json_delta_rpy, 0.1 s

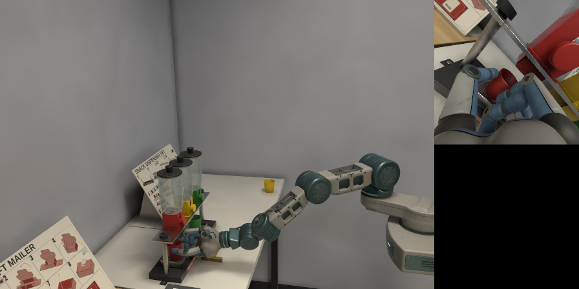R 896 197 80, 98 10 -19, 10 -99 0, 48, tips 0 -35 159, -11 0 122, 0 32 159, 24 0 96. Base. Camera 365 1473 851, 27 -92 -28, -96 -27 -4

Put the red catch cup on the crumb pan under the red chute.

{"arm": {"position": {"x": -0.2, "y": 0.2, "z": -0.9}, "grip": 0.20}}
